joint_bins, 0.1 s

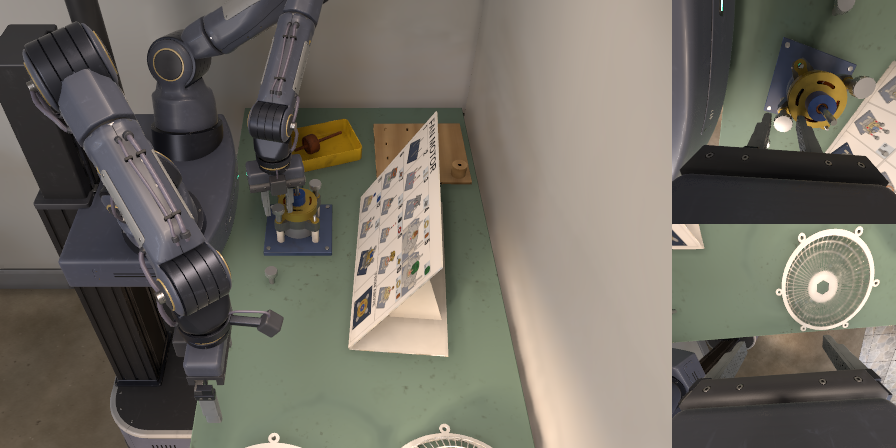R joints 21 1 -37 101 -11 62 -53, 231 -542 256, 0 0 -100, 0 -100 0, 110. L joints -11 59 47 118 -67 60 -152, 277 -57 114, 0 0 -100, 98 22 0, 35. Torso joints 580. Base. Camera 402 -1026 1086, 0 69 -73, 100 0 0

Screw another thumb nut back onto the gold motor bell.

128 128 128 128 128 128 128 255 128 123 132 127 135 132 141 82 129 128 128 128
